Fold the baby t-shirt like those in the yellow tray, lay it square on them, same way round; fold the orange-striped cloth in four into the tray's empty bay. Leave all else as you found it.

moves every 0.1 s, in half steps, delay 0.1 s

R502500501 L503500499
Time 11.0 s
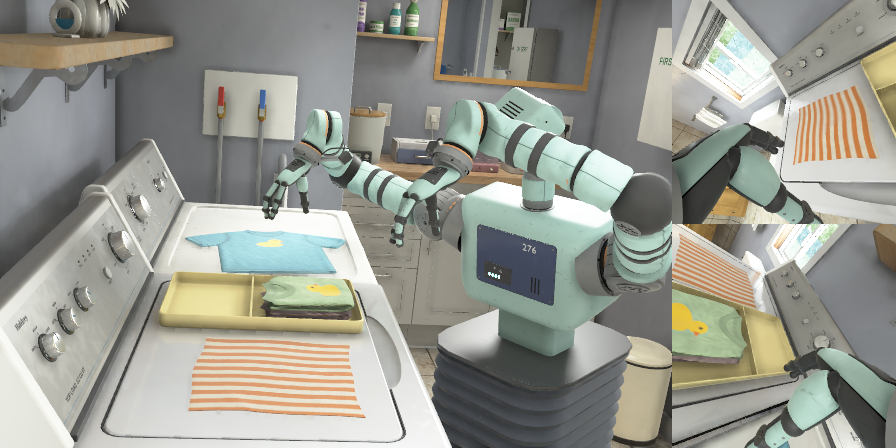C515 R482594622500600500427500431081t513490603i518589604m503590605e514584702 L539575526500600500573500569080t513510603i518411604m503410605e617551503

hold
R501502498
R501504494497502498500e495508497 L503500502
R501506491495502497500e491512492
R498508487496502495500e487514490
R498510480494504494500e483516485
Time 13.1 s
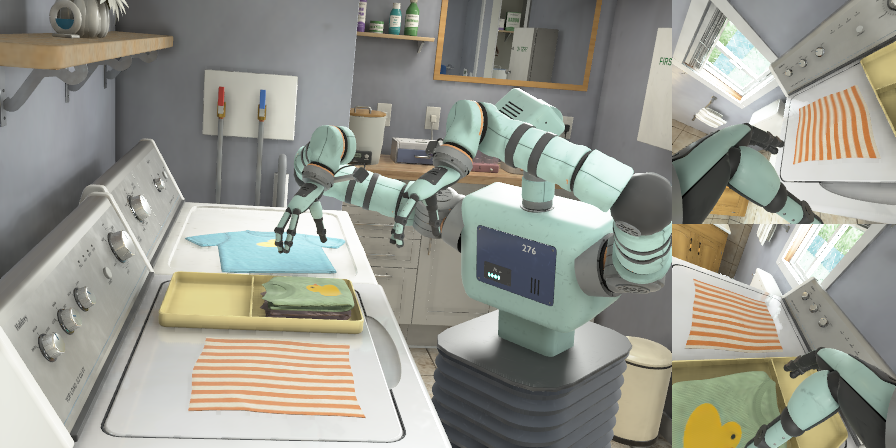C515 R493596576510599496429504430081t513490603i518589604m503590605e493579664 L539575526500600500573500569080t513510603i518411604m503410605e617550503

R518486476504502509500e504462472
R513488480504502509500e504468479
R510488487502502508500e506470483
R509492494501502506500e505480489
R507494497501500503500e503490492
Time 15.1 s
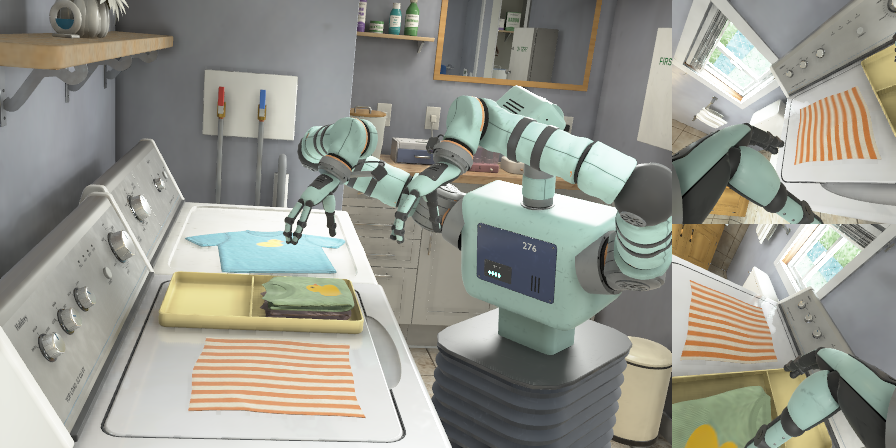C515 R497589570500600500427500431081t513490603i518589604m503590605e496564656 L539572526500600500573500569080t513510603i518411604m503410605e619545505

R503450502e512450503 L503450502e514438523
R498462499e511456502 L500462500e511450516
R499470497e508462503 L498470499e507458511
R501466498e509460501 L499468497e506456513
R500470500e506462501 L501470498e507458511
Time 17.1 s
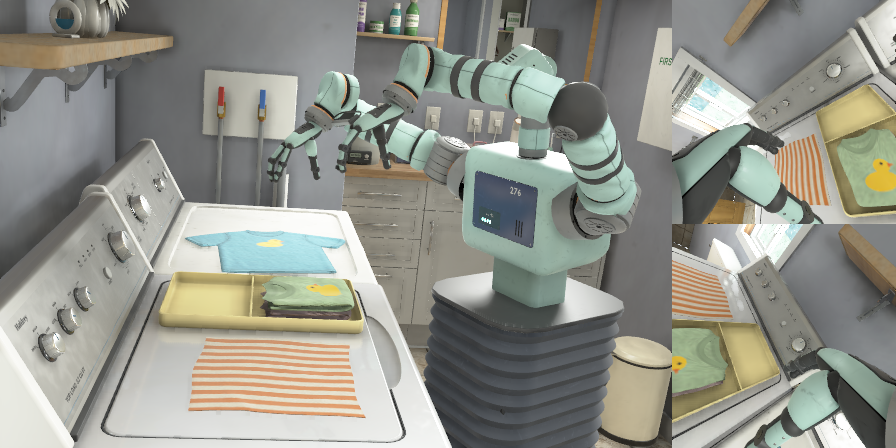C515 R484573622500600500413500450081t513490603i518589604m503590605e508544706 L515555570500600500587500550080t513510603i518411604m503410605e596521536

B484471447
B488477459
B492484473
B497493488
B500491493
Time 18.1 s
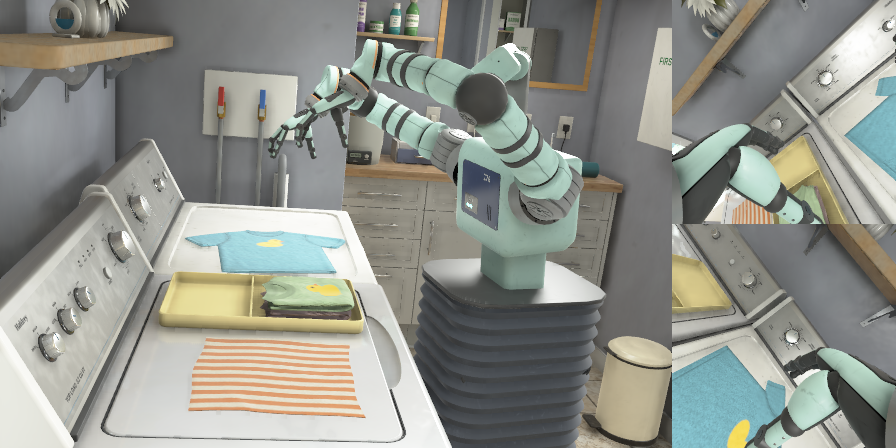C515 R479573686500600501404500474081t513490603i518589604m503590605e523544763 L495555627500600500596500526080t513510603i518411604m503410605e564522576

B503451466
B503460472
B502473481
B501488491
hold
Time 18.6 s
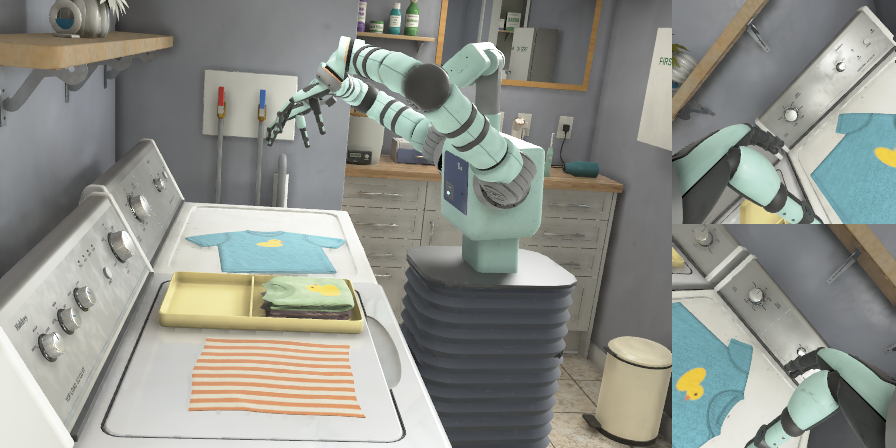C515 R474573726500600500401500485081t513490603i518589604m503590605e527544795 L484555667500600499599500515080t513510603i518411604m503410605e547522605

hold
hold
hold
hold
hold
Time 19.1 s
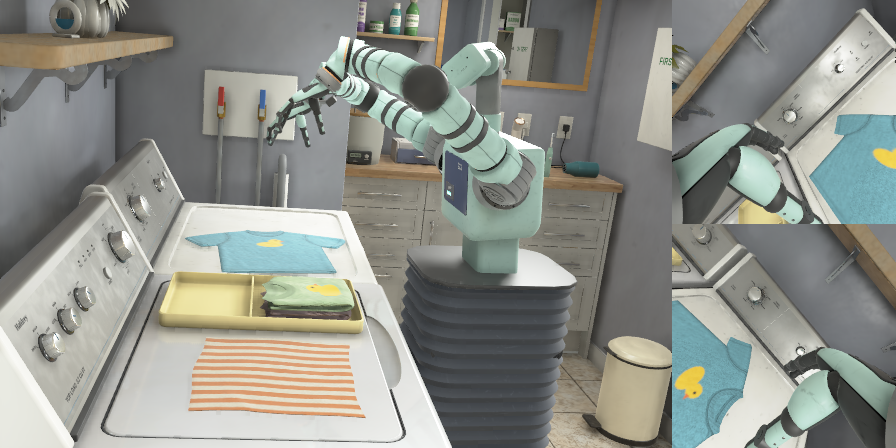C515 R474572725500600500401500485081t513490603i518589604m503590605e527544796 L484555666500600500599500515080t513510603i518411604m503410605e546522606

hold
hold
hold
R494506499t500502501i500498501m500498500 L496510495t500498501i500502501m500502500
R487514494t500507501i500493501m500492500 L490522489t500493501i500507501m500508500
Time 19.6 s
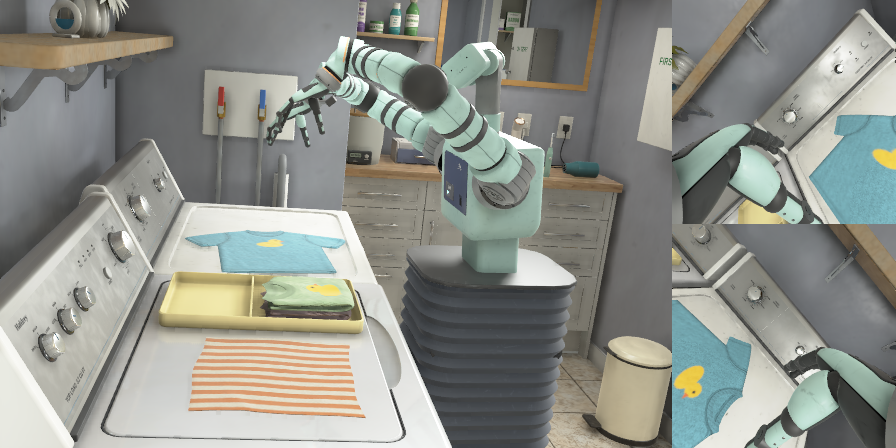C515 R474572726500600500401500485081t513490603i518589604m503590605e527544796 L484555666500600500599500515080t513510603i518411604m503410605e546522606

R479522489t500511501i500489501m500488500 L481534481t500489501i500511501m500512500
R471528487500498500500t500513500i500488500m500488500 L475544475500498500500t500487500i500512500m500512500
R466532486t500512500i500489500m500488500 L473552471t500488500i500511500m500512500
R467538484i500495500m500493500 L472556473500498500500i500505500m500507500
R469540485499498502500t500511500i500493500m500495500 L474558474t500489500i500507500m500505500
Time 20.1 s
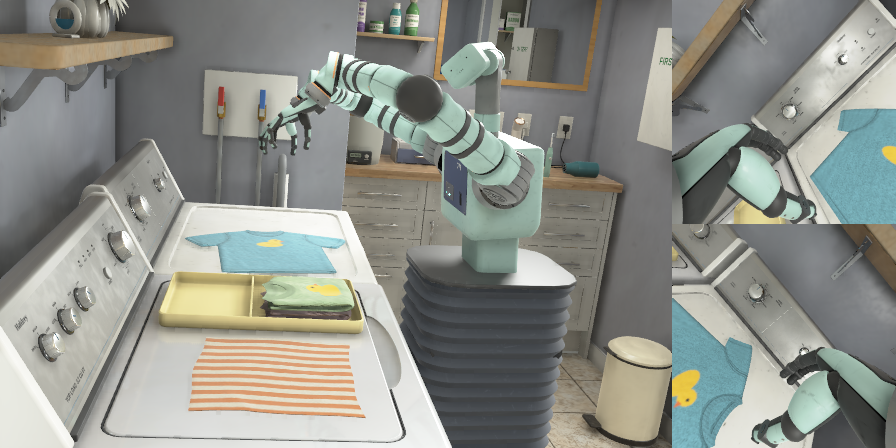C515 R467579723501600500401501484057t513505604i518574605m503575605e523548793 L478565661500600500599500516057t513495604i518426605m503425605e543528603

R470540488t500503500i500499500m500498500 L476560474t500497500i500501500m500502500
R471542489499498502500t500504500i500498500m500498500 L477560476500498500500t500496500i500502500m500502500
R472544488t501517497i500489499m500493499 L477560476t501483497i500511499m500507499
R474544489502498501500t500499500i500498500m500498500 L479560477t500501500i500502500m500502500
R476546490 L480562478502498501500
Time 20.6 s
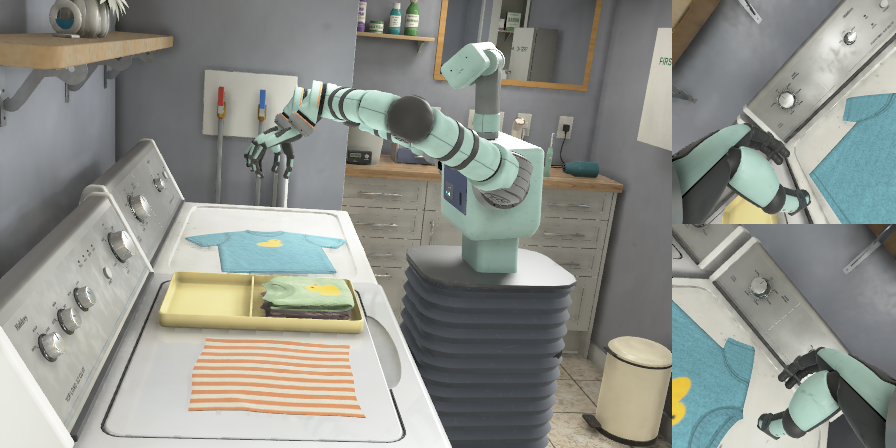C515 R458591720500600500401500483039t513516604i518567605m504568605e518556788 L470582654501600500599499517039t513484604i518433605m504432605e539538599

R479546489499498502500 L481562481
R482548491499498502500 L484562483499498502500
R481548493t500499500 L486562484
R483548494 L486564484500498500500
R485550493500498500500 L487564487
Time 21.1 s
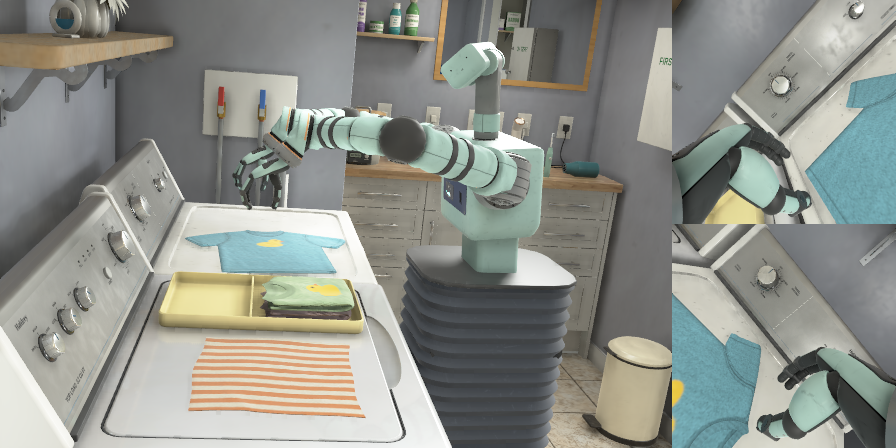C515 R451604717500600500402500481044t513511605i518568606m504568605e514564784 L464599649500600500598500519044t513489605i518432606m504432605e537548597

R485552493 L489564488500498500500
R487554494 L490564489
R490554496 L492564490
R492552497499500502500 L495564492
R495548497 L497558493
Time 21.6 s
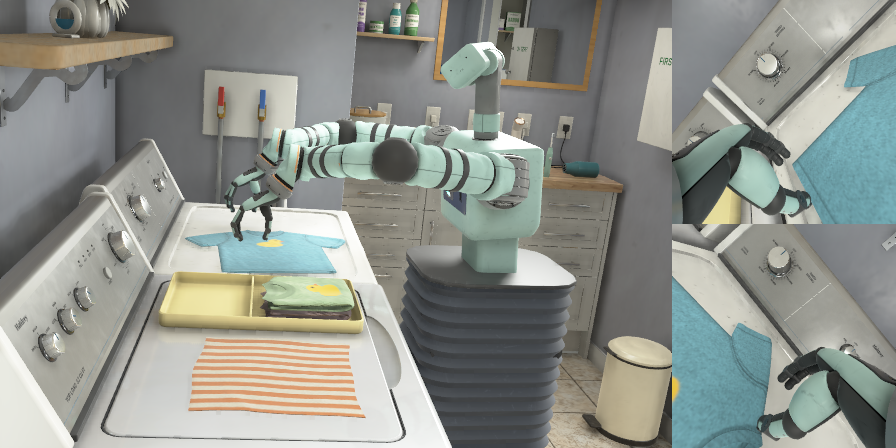C515 R447619715501600500402501480044t513511605i518568606m504568605e513572781 L461617646501600500598499520044t513489605i518432606m504432605e534559597

R497538498 L499544494
R498528499 L499530497
R501514498 L501516498
hold
hold
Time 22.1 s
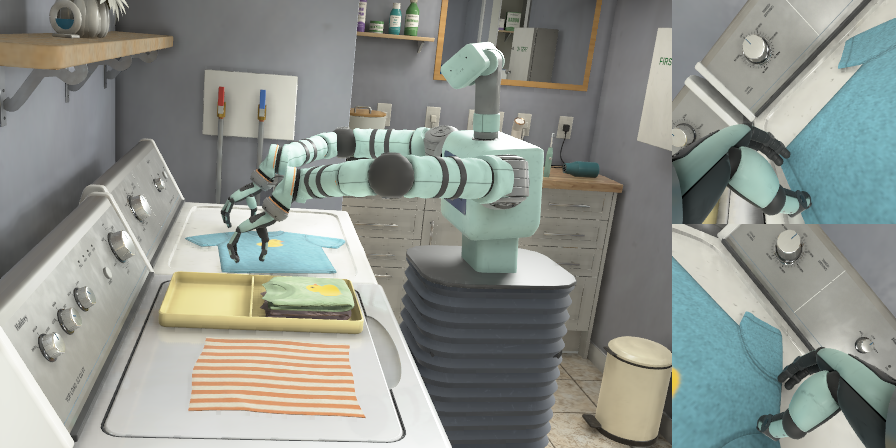C515 R445628715500600500402500480044t513511605i518568606m504568605e512577780 L460628644501600500598499520044t513489605i518432606m504432605e533565597

hold
hold
R502508501 L502506501
R502514501 L502514501
R502516501 L502518501
R503516499 L503516499
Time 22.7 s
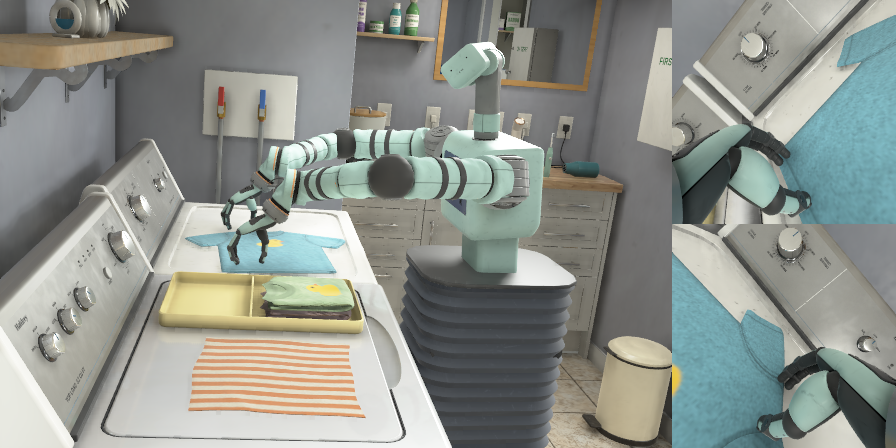C515 R445630715500600500402500480044t513511605i518568606m504568605e512578780 L460630644500600500598500520044t513489605i518432606m504432605e533566597

L503508499
hold
R502500501
hold
hold
hold
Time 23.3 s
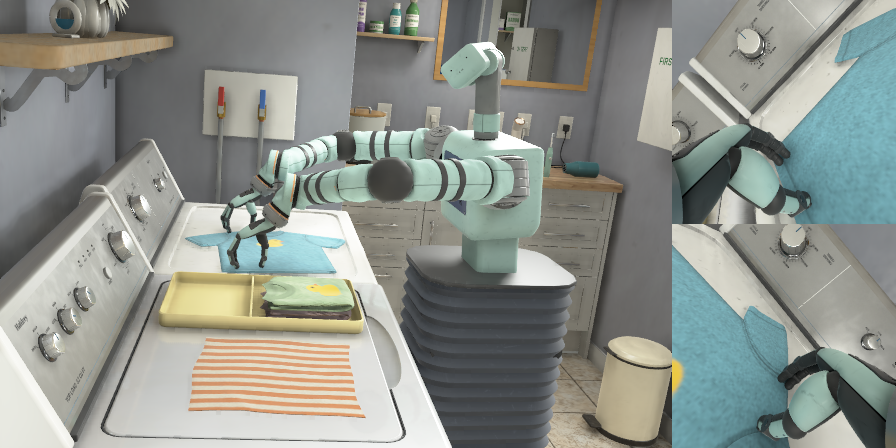C515 R445632715500600500402500480044t513511605i518568606m504568605e512579779 L460632644500600500598500520044t513489605i518432606m504432605e533567597

hold
hold
hold
R503502499 L503504499
R503504499 L503506499
R503504499
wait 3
R502502501 L502502501
R502504501 L502504501
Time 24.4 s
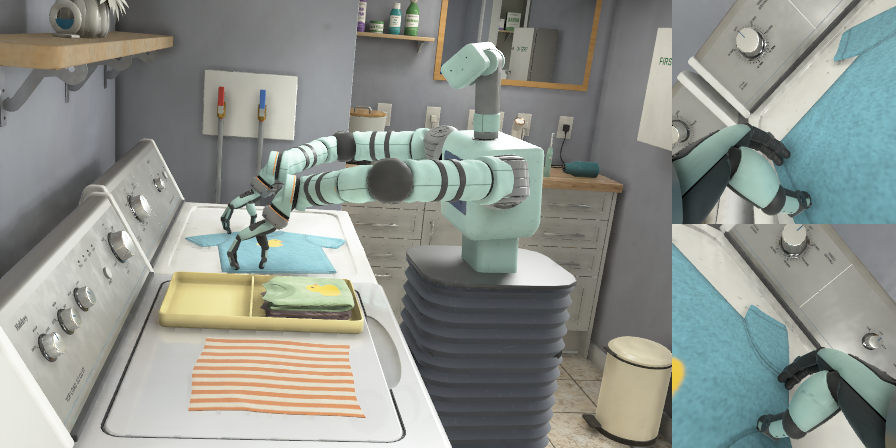C515 R445632715500600500402500480044t513511605i518568606m504568605e512580779 L460632644500600500598500520044t513489605i518432606m504432605e533568597

L503504499
hold
hold
Rt500502500i500498500m500498500 Lt500499500i500502500m500502500
Rt500505500i500495500m500495500 Lt500495500i500505500m500505500
Ri500495500m500495500 Li500505500
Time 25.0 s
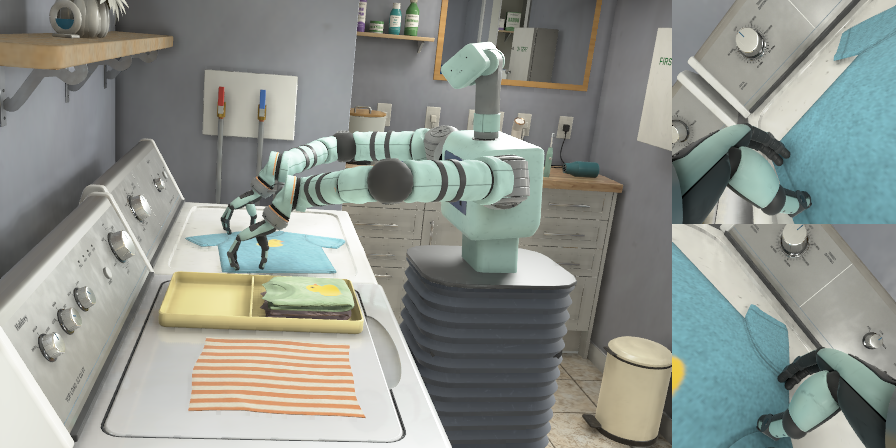C515 R445633715500600500402500480042t513512605i518567606m504567605e513580779 L460633644500600500598500520043t513489605i518433606m504433605e533568597

Rt500505500i500494500m500495500 Lt500495500i500505500m500505500
Rt500504500i500494500m500495500 Lt500496500i500506500m500505500
Rt500504500i500494500m500495500 Lt500496500i500506500m500505500
Rt500504500i500494500m500495500 Lt500496500i500506500m500505500
Rt500505500i500494500m500495500 Lt500495500i500506500m500505500
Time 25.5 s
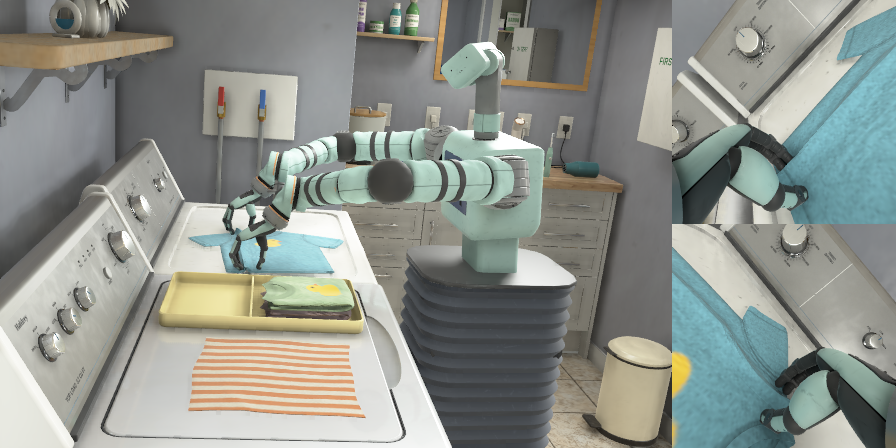C515 R445633715500600500402500480028t513518605i518558606m504559605e513580779 L460633644500600500598500520029t513482605i518441606m504441605e533568597

Rt500505500i500494500m500495500 Lt500495500i500506500m500505500
Rt500505500i500494500m500495500 Lt500495500i500506500m500505500
Rt500505500i500494500m500495500 Lt500495500i500506500m500505500
Rt500505500i500493500m500495500 Lt500495500i500506500m500505500
Rt499505500i500493500m500495500 Lt500494499i500506499m500505500
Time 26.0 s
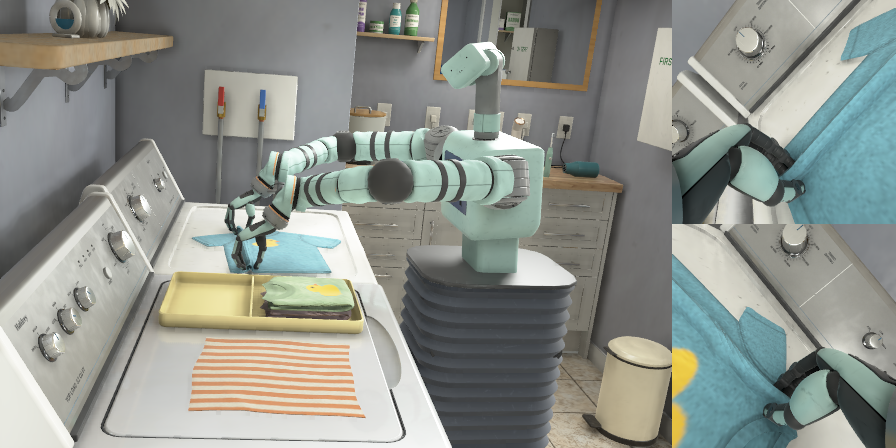C515 R445633715500600500402500480013t513525605i518549606m504551605e513580779 L460633644500600500598500520014t513476605i518450606m504449605e533568597

Rt499506500i500493499m500495500 Lt499494499i500507499m500505500
Rt500506500i500492498m500495500 Lt499495500i500506500m500505500
Rt500506500m500495500 Li500505500m500504500
Rt500506499m500494499 Lt500495500i500505499m500505500
Rt500503499i499497499m500494499 Lt500493499i500505498m500505500
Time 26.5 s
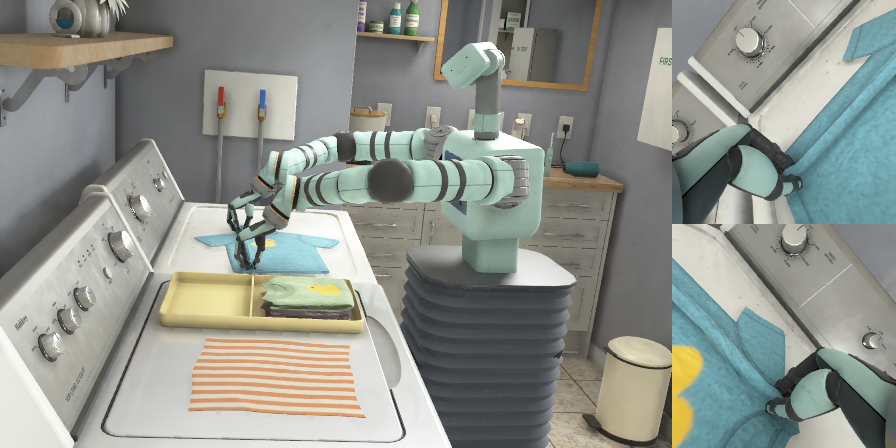C515 R445633715500600500402500480002t513529606i519543606m504544606e513580779 L460633644500600500598500520002t513471605i518457606m504456605e533568597

Rt500509497i499495498m500497498 Lt500497499i500503499m500506500
Rt502525490i498485493m501493495 Lt500492498i499506498m500502499
Rt504537481i497476487m501489493 Lt502476490i497515493m500506495
Rt506542475i496472483m501486491 Lt504463481i496524487m501511493
Ri497472483 Lt505459475i495527483m501513491
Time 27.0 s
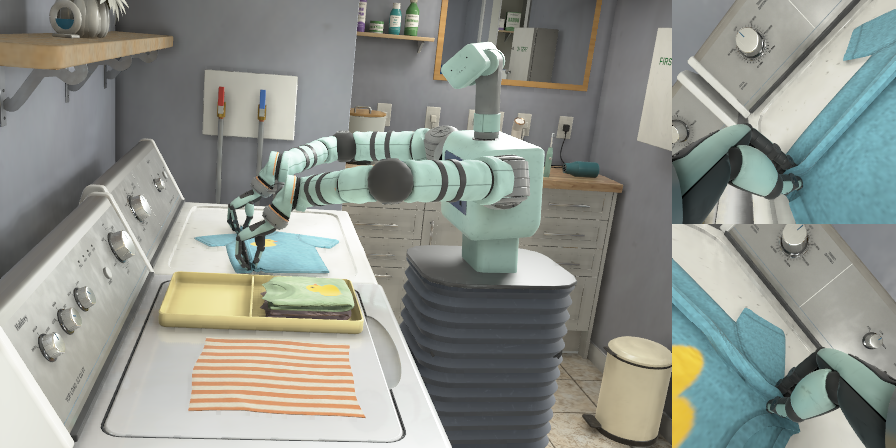C515 R445633715500600500402500480000t512530605i517543606m503543606e513580779 L460633644500600500598500520000t513471605i519458605m503458605e533568597

Lm502513492
Lt506459475
Li495528483
hold
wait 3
R501492498 L502494501e498492503
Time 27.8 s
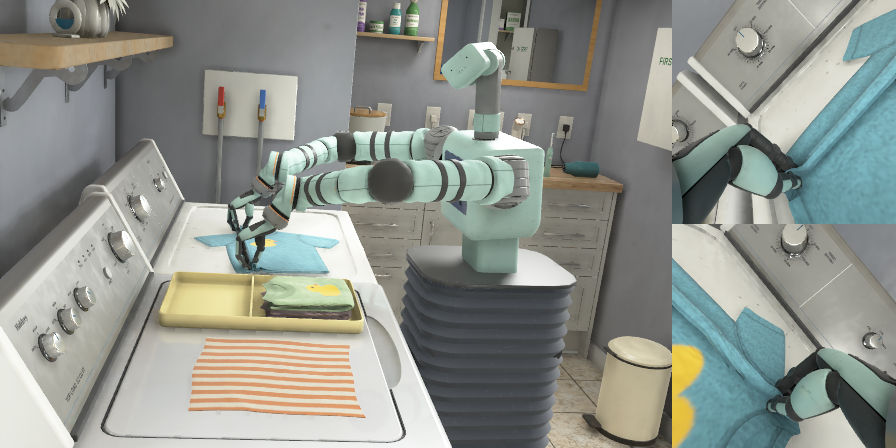C515 R445633715500600500402500480000t513531605i518543606m503544606e513580779 L460633644500600500598500520000t513470605i518458605m503459605e533568597

R500482500 L502482501e499484502
R500468500 L501468498e500480500
R500456500 L501458498e504476498
R500450500 L500452500501500503500
R500450500501500503500 L497448501
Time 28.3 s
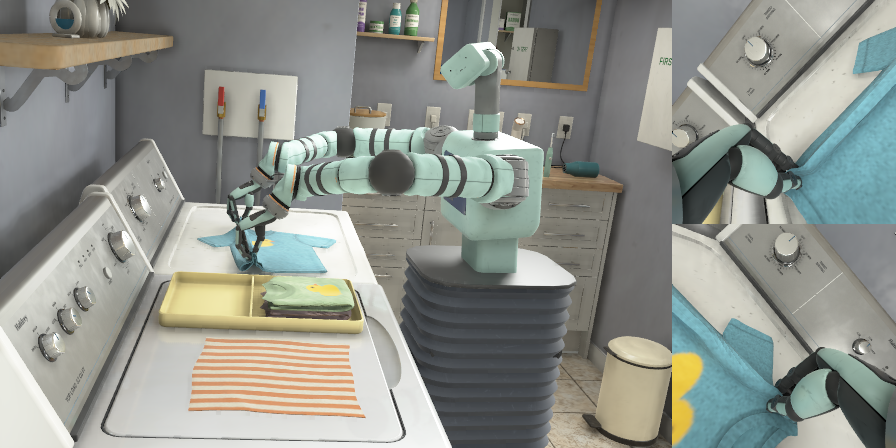C515 R445625715500600500402500480000t513531605i518543606m503544606e512577780 L460625644500600500598500520000t513470605i518458605m503459605e533564597

R496450500500500504500 L494448499498502503500
R493448500499502506500 L491448499499502506500
R492448502499502506500 L488450500499502506500
R490450501499502506500 L487450499499502506500
R487448502499502506500 L484448499499502506500
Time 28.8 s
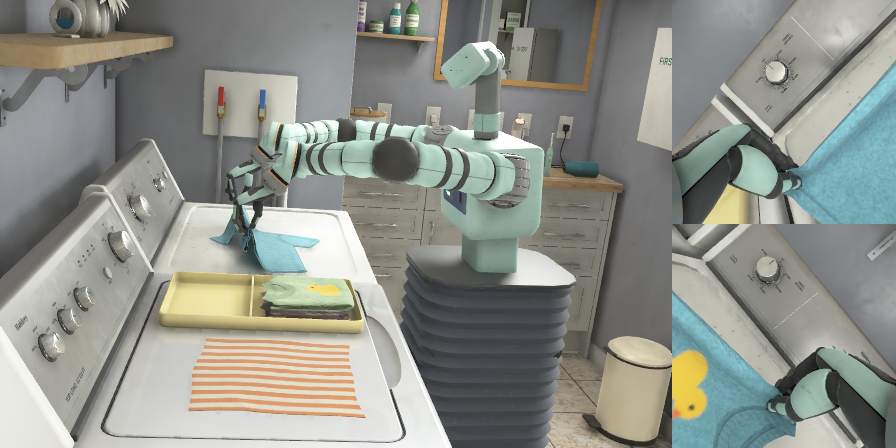C515 R443611715495600499402495481000t513531605i518543606m503544606e512570780 L457611644496600499598505518000t513470605i518458605m503459605e534557597

R487450502499502506500 L481448500499502506500
R485452502500502507500 L480452502499502506500
R485452502500502507500 L478452501500502507500
R485452502499502506500 L479452499500500507500
R485452502499502506500 L479454499499500506500
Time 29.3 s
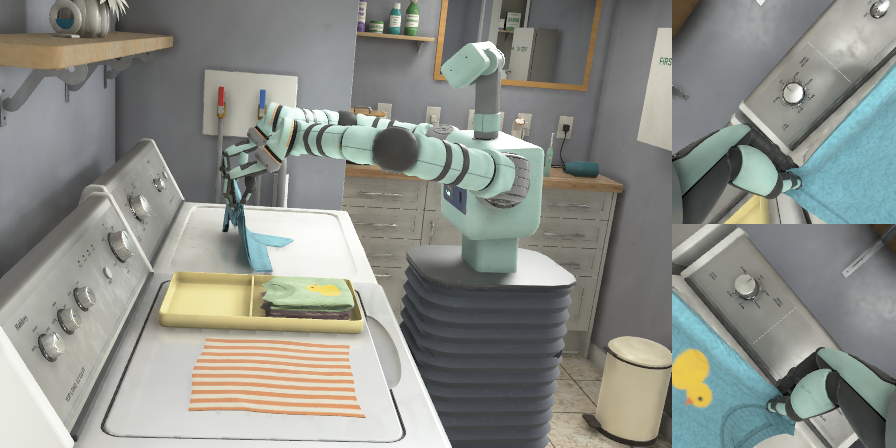C515 R438597715490599498402489483000t513531605i518543606m503544606e512565778 L450597644490599498598510517000t513470605i518458605m503459605e534552599

R483454501499502509500e497476489 L478454501497502508500
R482456503499502509500 L477456502499504509500e499482513
R482456503499502509500 L477456500499504509500e498484515
R483454501498502511500 L477454500498502511500
R482458503498504511500 L474458500498502511500
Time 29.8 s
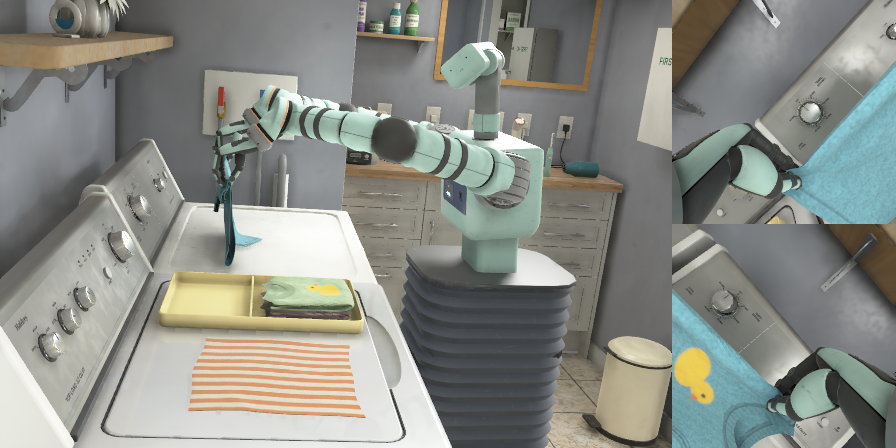C515 R432584716482598497403482485000t513531605i518543606m503543605e511559776 L443584644483598498597517514000t513470605i518458605m503459605e533548603

R479458503499504509500 L471458501498504511500
R478460501499504509500 L471460501498504511500
R478458501498502511500 L471460501498502511500
R477458502500502512500 L468460499498502511500
R476462501501504510500 L468460502499504509500
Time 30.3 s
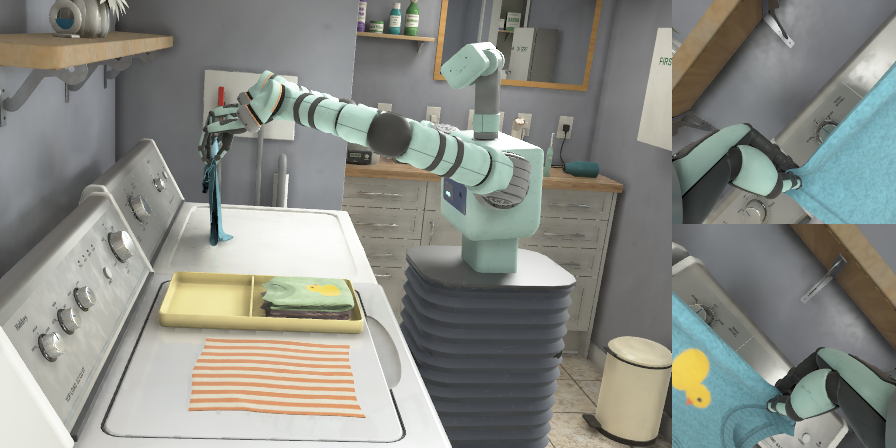C515 R425572716473596497404473488000t513531605i518543606m503543605e511555772 L434572644474596497596526511000t513470605i518458605m503459605e531546609

R476464501499504509500 L468464502499504509500
R478468501499502509500 L469470500499502509500
R484476499499502506500 L477476500499500509500
R489482503499502506500 L486482500
L496490500500502504500
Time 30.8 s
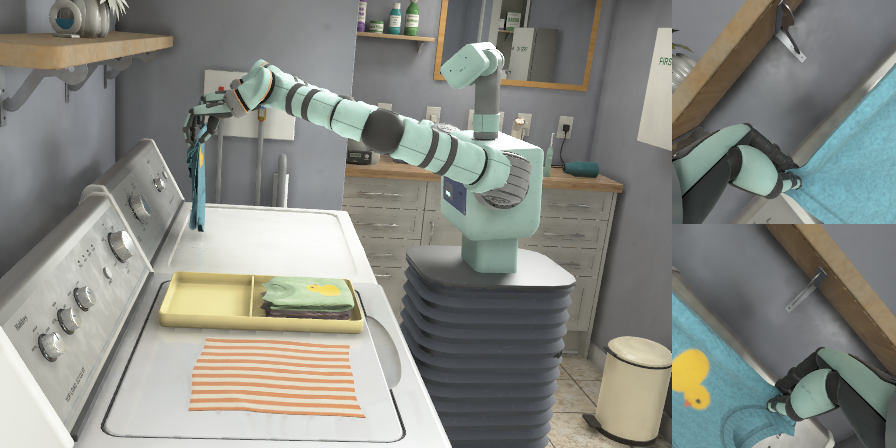C515 R418564717467594497406467491000t513531605i518543606m503543605e510552766 L425564645467594497594533509000t513470605i518458605m503459605e528546618

hold
L503500499
hold
hold
hold
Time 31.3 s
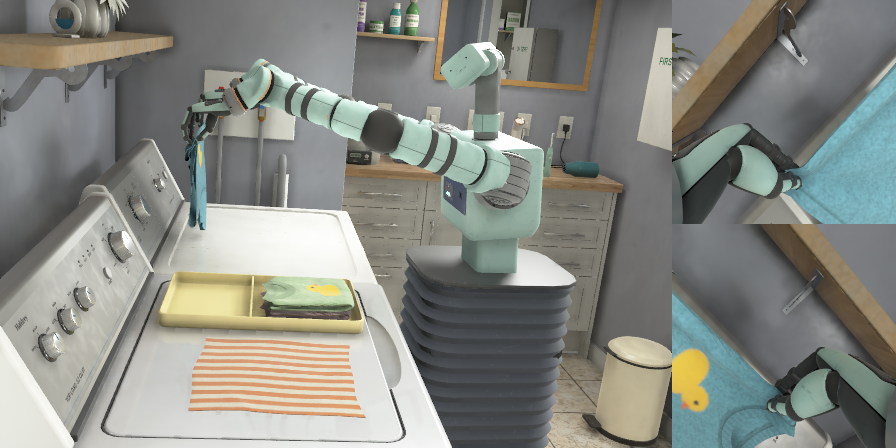C515 R418563717466594497407466491000t513531605i518543606m503543605e510552766 L425563645466594497594534508000t513470605i518458605m503459605e528546619

hold
hold
hold
hold
hold
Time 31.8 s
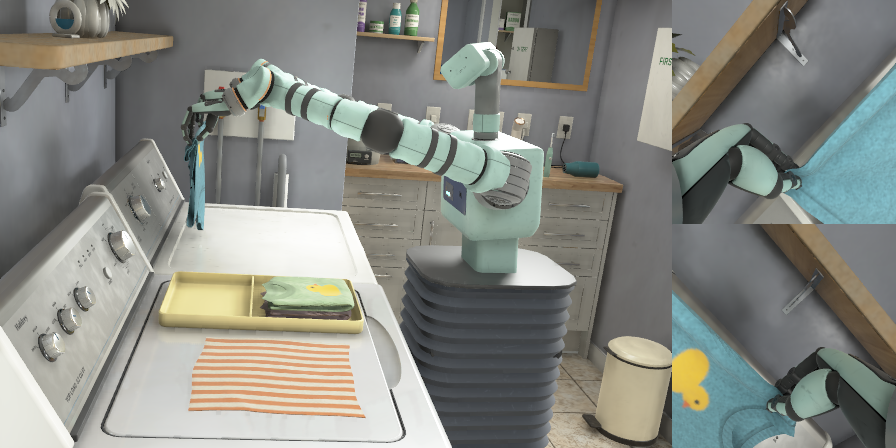C515 R418563717466594497407466491000t513531605i518543606m503543605e510552766 L425563645466594497594534508000t513470605i518458605m503459605e528546619

hold
hold
hold
hold
hold
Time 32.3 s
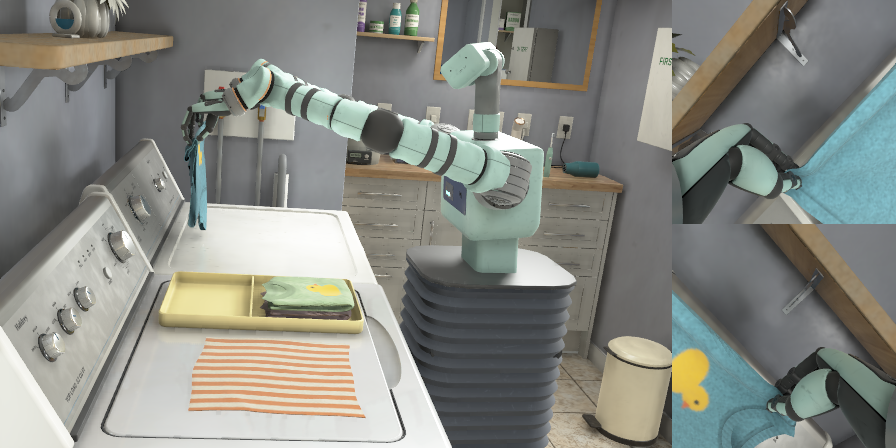C515 R418563717466594497407466491000t513531605i518543606m503543605e510552766 L425563645466594497594534508000t513470605i518458605m503459605e528546619

R507504500 L509504501
R514510500 L516510501
R522516502 L523516500
R528520504 L529522502
R533524504 L534526502
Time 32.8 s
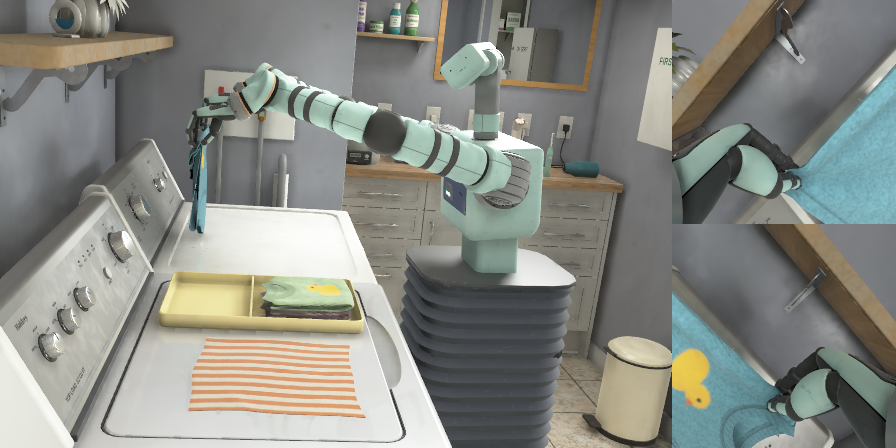C515 R421566717465594497407465491000t513531605i518543606m503543605e510553769 L428566645465594497593535508000t513470605i518458605m503459605e529546615

R535528505 L534528502
R536528503 L534528502e511498471
R534528502 L536528503e512496472
R534528502 L536526503
R536528503 L534528502
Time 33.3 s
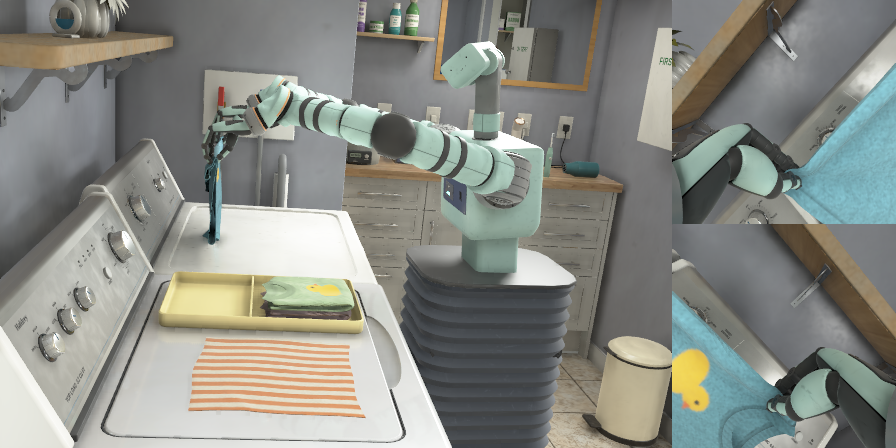C515 R430573718465594497407465491000t513531605i518543606m503543605e513556778 L437573646465594497593535508000t513470605i518458605m503459605e533546605

R534528502 L534530502
R533528504 L534528502
R534526502 L534528502
R536528503 L536528503
R535528505 L536528503
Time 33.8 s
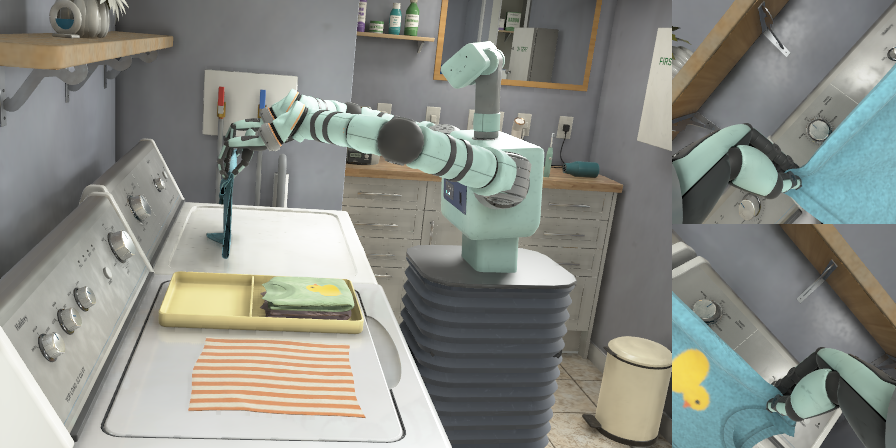C515 R439581719465594497407465491000t513531605i518543606m503543605e515559785 L446582647465594497593535508000t512470605i518458605m503459605e536548598

R533528504e508504517 L534528502
R534528502e508502514 L534528502
R534528502e508506514 L534528502
R534528502 L534526502
R533528504 L534528502
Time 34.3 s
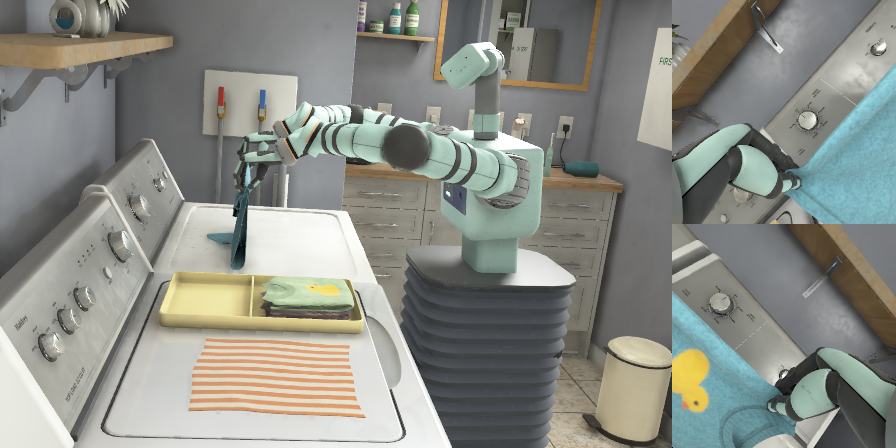C515 R448589719465594497407465491000t513531605i518543606m503543605e518561790 L455589647465594497593535508000t513470605i518458605m503459605e539550593

R533528504 L533528504e505502492
R534530502 L533530504
R533530504 L534530502
R534528502 L534530502
R534528502 L534528502
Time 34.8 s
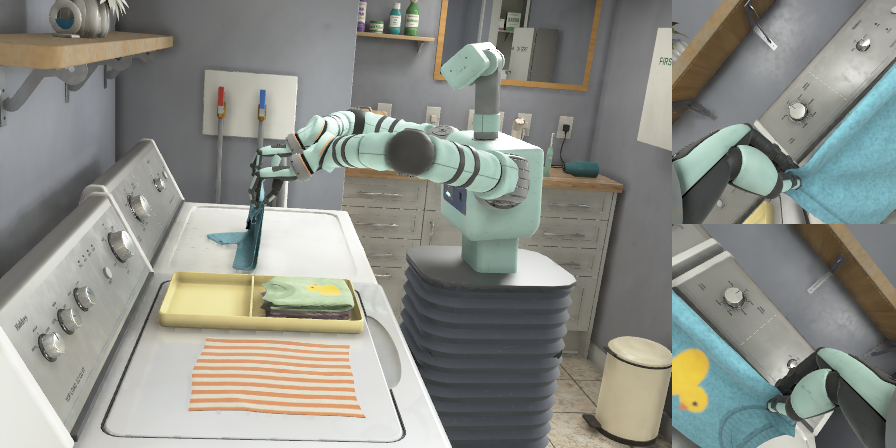C515 R457598720465594497407465491000t513531605i518543606m503543605e520564794 L464598648465594497593535508000t513470605i518458605m503459605e540552589

R533528504 L534530502
R533530504 L531530503
R531530503 L531528503
R532530501 L534530502
R534530502 L534530502
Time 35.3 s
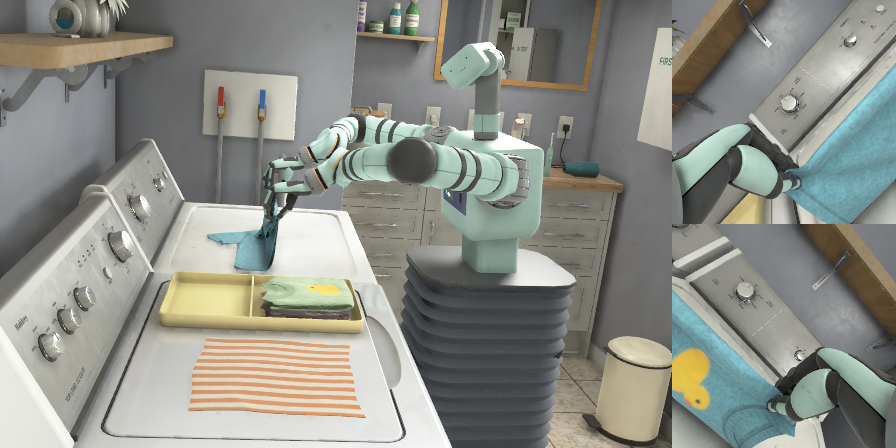C515 R465606721465594496407465491000t513531605i518543606m503543605e522567797 L472606649466594497593535508000t513470605i518458605m503459605e542555587

R534530502 L533530504
R531528503 L533530504499500497500e499510497
R531530503e504508505 L531530503e500508500
R533530504 L531530503e500514496
R533530504 L534530502e500516496
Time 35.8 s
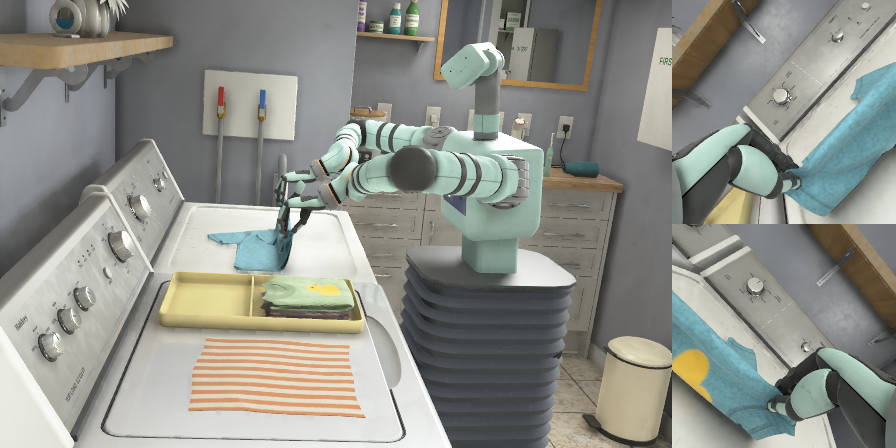C515 R474614722465594497407465491000t513531605i518543606m503543605e523571799 L481614650466594497594534508000t513470605i518458605m503459605e542559586

R533532504 L534530502e499520497
R531528503 L531528503e499516497
R534530502 L531530503
R534530502501500498500 L534530502
R531530503 L534530502
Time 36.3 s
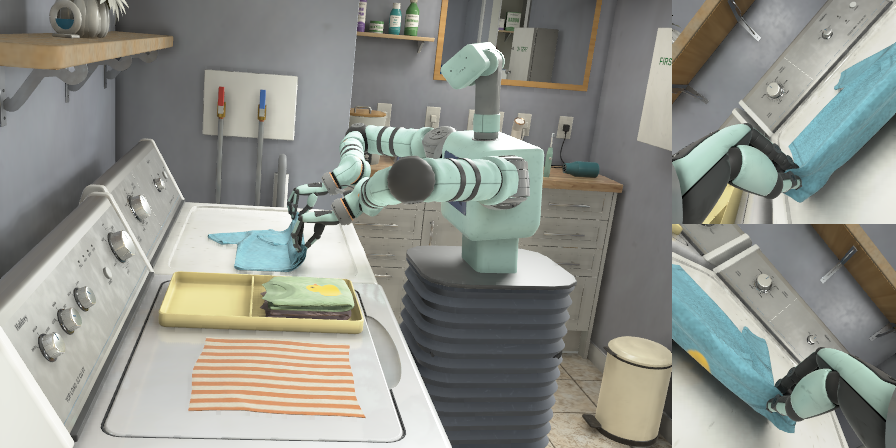C515 R483622723466594497407466491000t513531605i518543606m503543605e525576800 L490623651467594497594534508000t513470605i518458605m503459605e542564585

R529528502 L529528502
R527524502 L527526502
R522520502 L522520502
R516514501 L515514502
R509508501 L509508501
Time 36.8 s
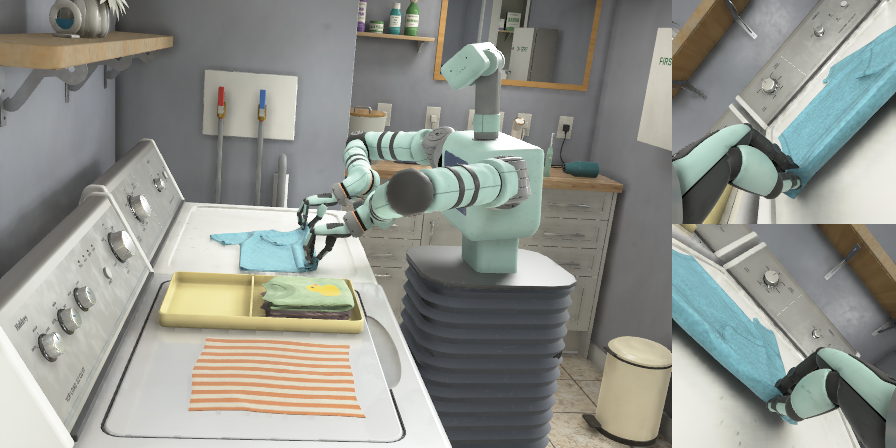C515 R490629723466594497406466491000t513531605i518543606m503543605e526582800 L496629651467594497594534508000t513470605i518458605m503459605e542570585

hold
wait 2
Rt505536479i497476486m501489493 Lt505464480i496524486m501509494
Rt502518492i499494497m501501498 Lt502482492i498507495m500497498
Rt500493499i500513500m499515500 Lt500506499i500486500m500484501
Rt499483499i500516499m499519500 Lt500516500i500479500m500482501
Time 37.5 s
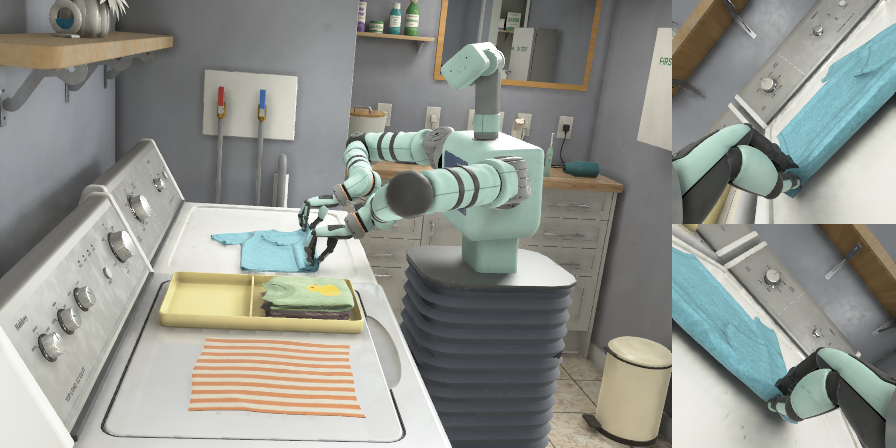C515 R490630723466594497406466491000t513532605i518544606m506544605e526583800 L497630651467594497594533508000t512469605i518457606m504458605e541571585

Rt500480500i499521499m498518500 Lt501519500i500479499m500482500
Rt500487500i500513499m499509500 Lt500512500i500488500m500489500
Rt500496500i500505500m500502500 Lt500504500i500497500m500495500
Lm500499500
hold
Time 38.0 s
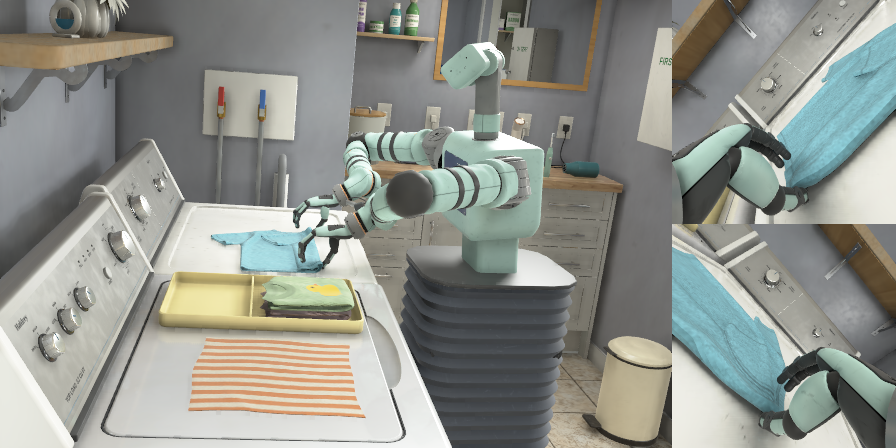C515 R490630723466594497406466491037t513514604i518564605m504564605e526583800 L497630651467594497594533508037t513485604i518436605m504436605e541571585

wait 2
R503488499t500498500i500502500m500502500 L503488499t500502500i500498500m500498500
R504474500499500497500 L504474500501500498500
R504460500500500493500 L504462500501500494500e504460498
R502450501502500489500 L503450499500500488500
R498444499501500487500e496440500 L500442500501500487500
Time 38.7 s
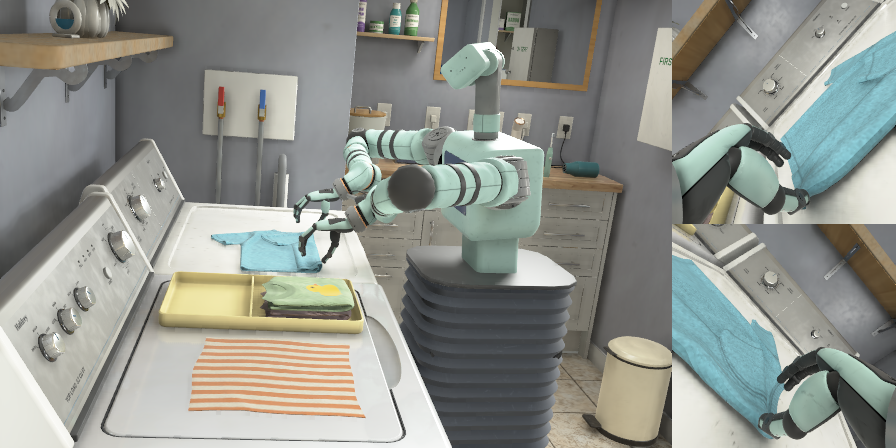C515 R490624723469595497405469491040t513513604i518566605m504565605e526579801 L497625651469595497595532509040t513487604i518435605m503434605e542566584

R495440497501500484500e498440496 L494440501502500485500
R488440497503500483500 L485440498501500484500
R480440495502500482500 L478442498500500481500
R470442491502500482500 L471444498502500482500
R462444488501500484500 L464444497502500482500
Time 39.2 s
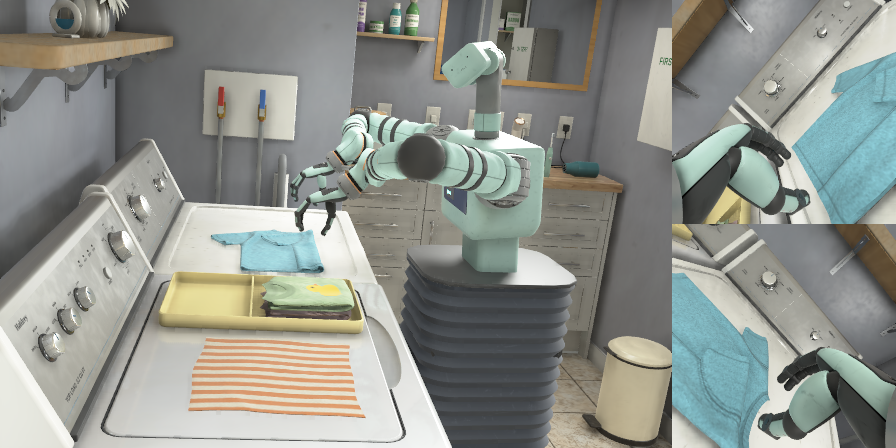C515 R488608723484599498402484491040t513513604i518566605m504566605e525564800 L495608651484599498598516509040t513487604i518434605m503434605e545552584

R461450487501500484500 L460448496502500482500
R461454490502500485500 L460454496502500485500
R468466492502500489500 L466466498502500489500
R478478494500500493500 L478478498501500494500
R489488498 L489488498
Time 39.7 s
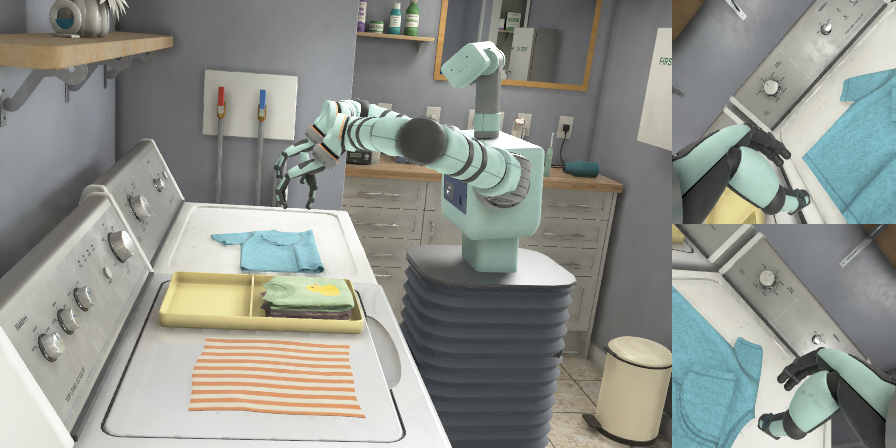C515 R478595720499600500400499491040t513513604i518566605m504566605e522557794 L484595650499600500600501509040t513487604i518434605m503434605e545545587

R498496499
hold
hold
R490504496t500503500i500497500m500498500 L496504500t500497500i500503500m500502500
R476506490t500505500i500495500m500495500 L489508498t500494500i500505500m500505500
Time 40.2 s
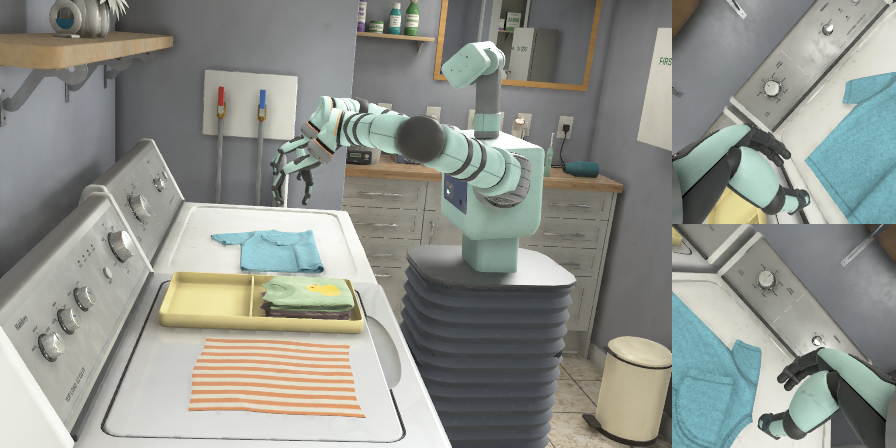C515 R476594719500600500400500491040t513513604i518566605m504566605e521556793 L483594650500600500600500509040t513487604i518434605m503434605e544545588

R461510483t500505500 L480514497i500505500
R450516478t500504500i500495500m500495500 L474520496t500495500i500505500m500505500
R444522480t500503500i500498500m500499500 L472524496t500496500i500505500m500505500
R443526479t501515497i500491498m500495499 L472528496i500502500m500501500
R445528478t500500501i500499500m499500500 L472530496t501485496i499510498m500505499
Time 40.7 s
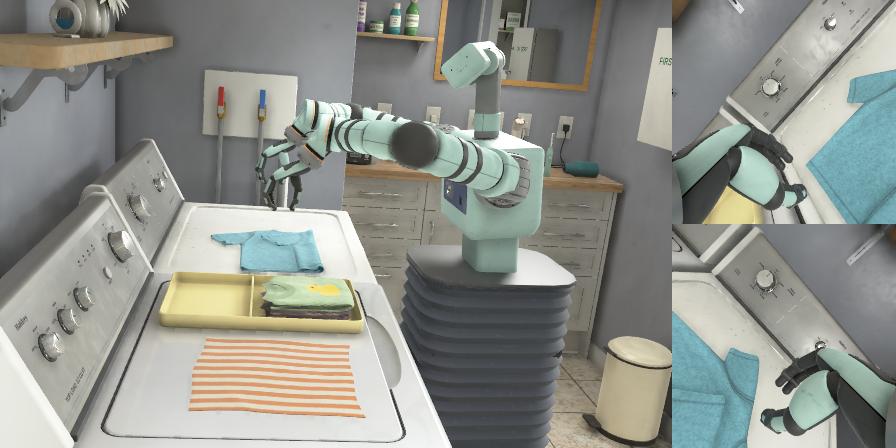C515 R464597715501600500400501491029t513518604i518559605m504560605e516561786 L476598650500600500600500509026t513480605i518442605m504441605e542548589

R447530479t501511497i500492498m500495499 L474534496t500497500i500503500m500501500
R451534481t499495501i500503501m500501501 L476534497t501487496i500509497m500505498
R455538482 L476536497t499506502i500496501m500500501
R458540484 L476538497i500495501m500499501
R460540485m500501500 L479540496
